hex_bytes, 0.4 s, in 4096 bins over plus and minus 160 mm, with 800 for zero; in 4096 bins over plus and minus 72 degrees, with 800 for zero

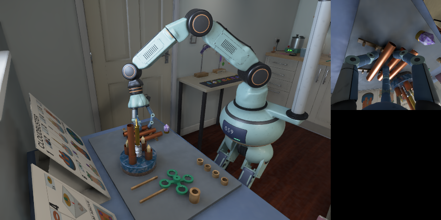R -98 467 812, 19 93 -30, 54 -35 -76, 38, tips 0 -27 147, 24 14 147, -23 14 146. Base. Camera 509, 1 43 90, 100 -1 0

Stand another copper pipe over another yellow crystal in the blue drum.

7FA7FD847800800800C4C8008447FD7B47DB7FF8277E880C800800800
